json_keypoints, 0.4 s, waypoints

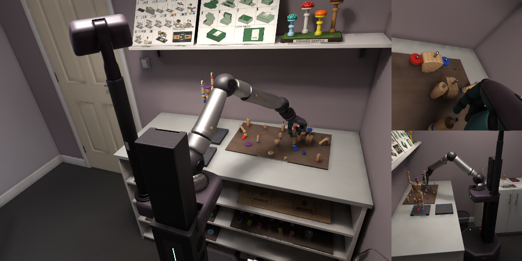R 633 -356 98, -1 -1 -100, 66 -75 0, 18, tips 15 24 124, 16 70 125, 6 44 74, -10 40 66, -21 39 59. Base. Camera -644 -399 859, 77 39 -50, 39 -91 -10
{"arm": {"points": [634.9, -354.8, 217.5, 620.5, -342.1, 97.5, 645.9, -370.8, 97.5], "thumb": [15.3, 23.7, 124.1], "index": [15.5, 70.4, 125.3], "middle": [6.4, 43.7, 74.1], "ring": [-9.8, 40.4, 66.1], "little": [-20.9, 39.2, 59.4]}, "base": [0.0, 0.0, 0.000]}

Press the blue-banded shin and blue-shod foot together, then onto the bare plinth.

{"arm": {"points": [669.5, -325.3, 210.7, 623.4, -340.3, 99.2, 648.9, -369.1, 99.2], "thumb": [15.6, 24.4, 124.1], "index": [15.4, 69.8, 125.2], "middle": [6.2, 43.3, 74.0], "ring": [-9.9, 40.2, 65.6], "little": [-20.6, 39.3, 59.4]}, "base": [-0.1, 0.2, 0.000]}
